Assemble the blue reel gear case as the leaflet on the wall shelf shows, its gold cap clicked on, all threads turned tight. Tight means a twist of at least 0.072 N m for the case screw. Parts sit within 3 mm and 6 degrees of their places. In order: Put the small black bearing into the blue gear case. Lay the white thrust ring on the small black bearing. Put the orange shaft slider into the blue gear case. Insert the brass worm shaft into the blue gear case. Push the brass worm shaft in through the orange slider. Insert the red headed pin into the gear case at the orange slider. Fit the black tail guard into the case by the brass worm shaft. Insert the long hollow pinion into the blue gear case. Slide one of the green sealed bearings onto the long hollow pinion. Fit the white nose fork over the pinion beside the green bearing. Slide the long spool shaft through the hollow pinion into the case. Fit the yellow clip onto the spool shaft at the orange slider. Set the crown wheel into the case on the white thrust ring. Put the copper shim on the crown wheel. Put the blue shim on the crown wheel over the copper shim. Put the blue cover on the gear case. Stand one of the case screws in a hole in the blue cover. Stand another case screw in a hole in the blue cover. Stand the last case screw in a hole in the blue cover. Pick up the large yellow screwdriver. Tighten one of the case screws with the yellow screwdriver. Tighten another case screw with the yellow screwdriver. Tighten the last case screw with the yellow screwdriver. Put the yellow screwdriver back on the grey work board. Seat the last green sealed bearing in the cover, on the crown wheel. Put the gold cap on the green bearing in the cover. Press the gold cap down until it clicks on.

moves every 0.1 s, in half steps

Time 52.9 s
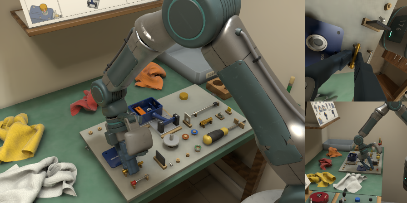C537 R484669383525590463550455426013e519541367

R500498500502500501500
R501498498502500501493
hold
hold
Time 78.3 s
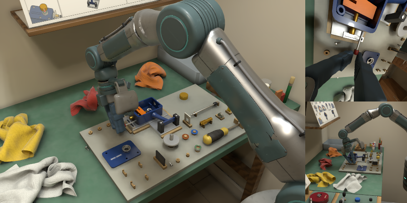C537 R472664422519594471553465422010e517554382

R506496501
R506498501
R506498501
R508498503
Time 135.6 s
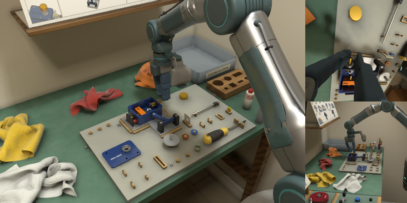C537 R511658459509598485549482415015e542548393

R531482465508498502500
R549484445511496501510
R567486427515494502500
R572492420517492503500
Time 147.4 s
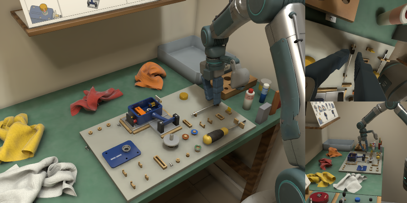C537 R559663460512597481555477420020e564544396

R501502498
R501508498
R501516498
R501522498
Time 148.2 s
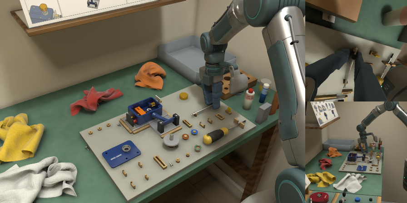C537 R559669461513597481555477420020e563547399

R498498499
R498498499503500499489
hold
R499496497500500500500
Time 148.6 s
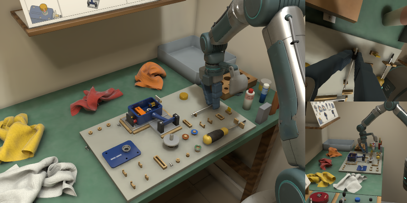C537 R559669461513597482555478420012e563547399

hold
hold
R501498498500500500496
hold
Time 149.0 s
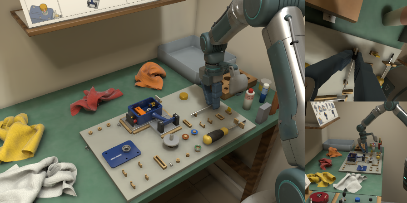C537 R559669461513597481555477420011e563547399

hold
hold
R499492497
R499486497
R497474498
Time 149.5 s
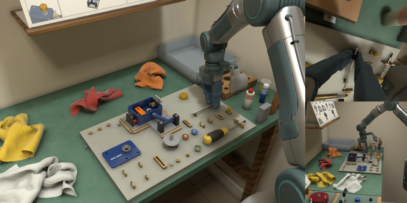C537 R559668461513597481555477420011e563547399

R492466502
R470464516
R446472532
R423484545
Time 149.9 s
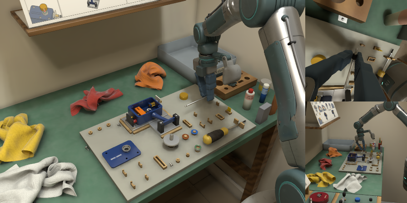C537 R551662466513597481555477420011e561547399

R413492553
R416498548
R430502538
R456504519
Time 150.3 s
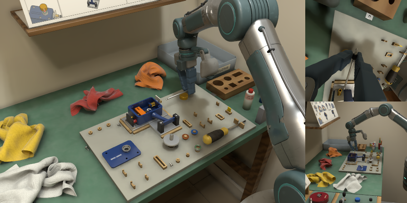C537 R535662476513597481555476420011e552558405

R478504505
R494502498
hold
hold
hold
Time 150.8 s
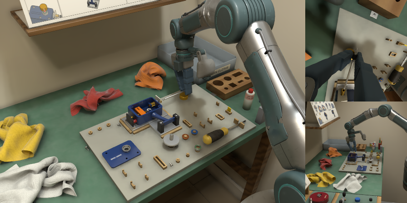C537 R534663476513597481555477420011e551559406

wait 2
R498496496
R496496495
hold
R497498493503500499500
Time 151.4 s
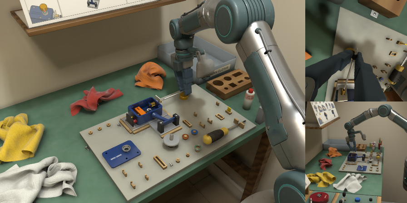C537 R533663476513597481555477420011e550559406

R496498495
R496496495
hold
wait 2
R498496496
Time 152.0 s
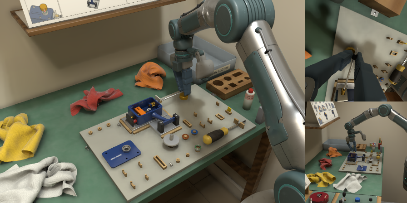C537 R533663475513597482555478419011e550558405

R496496495
R496498495
R496498495
hold
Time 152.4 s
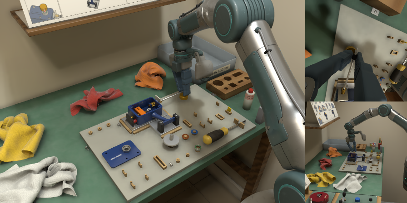C537 R532663475513597482555478419011e550558405

R496496495
R497496493
R497496493
R496496495
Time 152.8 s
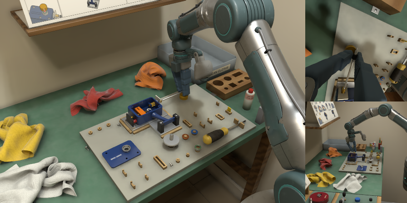C537 R531663474513598482555478419011e549558404

R496498495
R496498495
hold
R498496496
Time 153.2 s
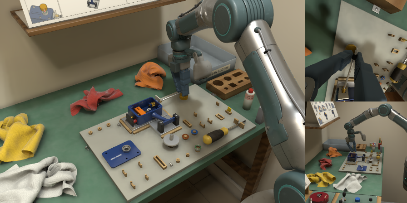C537 R531663474513597482555478419011e549558404

R497496493
hold
hold
hold
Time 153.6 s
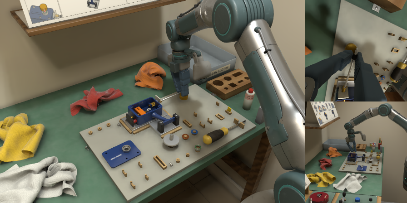C537 R530663473513597482555478419011e549557404

hold
R496498495
R491498492
R484498487
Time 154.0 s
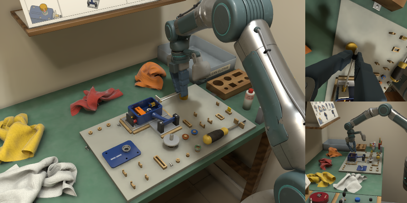C537 R529664473513597482555478419011e548557404

R478496483
R473496480
R471496479
R473496480
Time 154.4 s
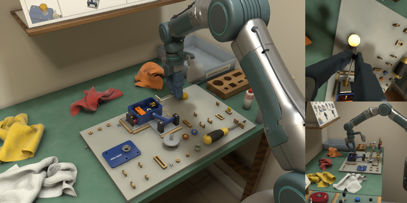C537 R524663470513597482555478419011e546556402

R474496478
R471496479498500499500
R471496479
R473498480
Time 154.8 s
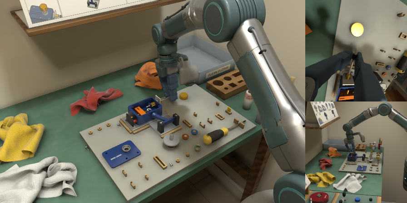C537 R518663465514597481555477420011e543556400

R477498480
R484498485
R488498490
hold
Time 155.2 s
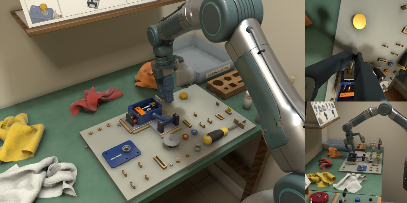C537 R514663463514597481555477420011e541555399

hold
hold
hold
R498496496
R496496495
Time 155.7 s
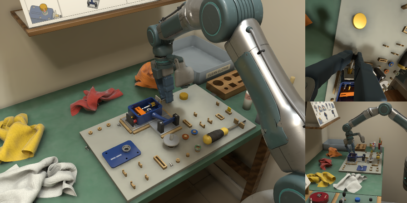C537 R514663463514597481555477420011e541555399

R497496493
R497498493
R496498495
R496496495
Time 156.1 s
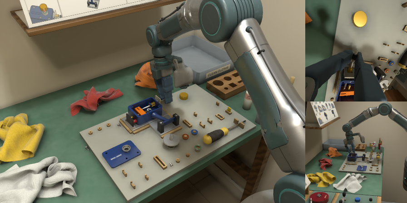C537 R513663462514597481555477420011e540555398

R496496495
R496496495
R496498495
R496498495
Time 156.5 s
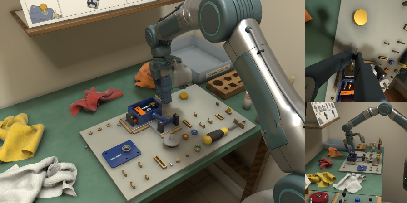C537 R512663462514597481555477420011e540554398

hold
hold
hold
R499496497502500501510
R499496497502500501504
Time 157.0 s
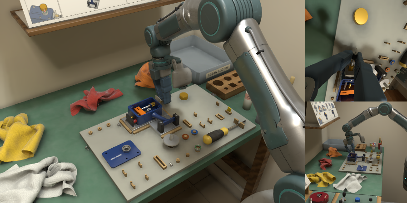C537 R512664461514597482555477420011e540554398

hold
hold
hold
R502498497
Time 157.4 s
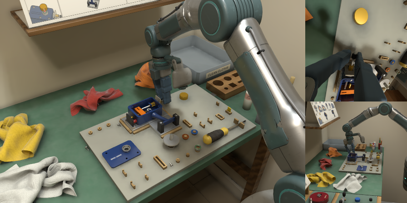C537 R512663461513597482555477420015e540554398

R504498498
R506498499
R511496502
R513496506
